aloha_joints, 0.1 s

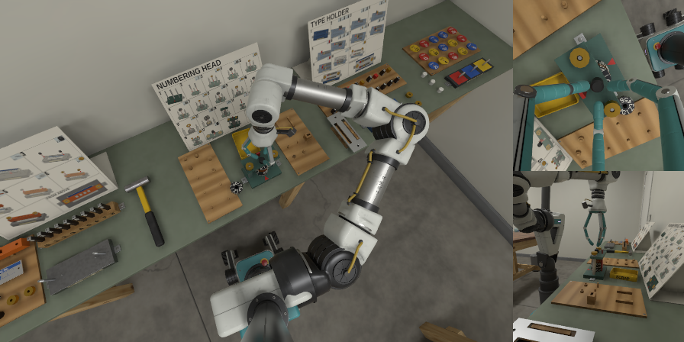R joints 126 50 -96 110 -68 99 113, 442 -160 157, -1 0 -100, -62 79 0, 27, tips 0 -21 199, 17 10 199, -17 10 198. Torso joints 250. Camera 143 -27 867, 34 -12 -93, -35 -94 0
[2.192, 0.872, -1.669, 1.915, -1.180, 1.734, 1.966, 0.16, 0.000, -0.021, 0.199, 0.017, 0.010, 0.199, -0.017, 0.010, 0.198, 0.250]

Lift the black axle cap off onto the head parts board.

[2.176, 0.880, -1.676, 1.929, -1.198, 1.718, 1.967, 0.19, 0.000, -0.024, 0.200, 0.020, 0.012, 0.200, -0.021, 0.011, 0.199, 0.250]
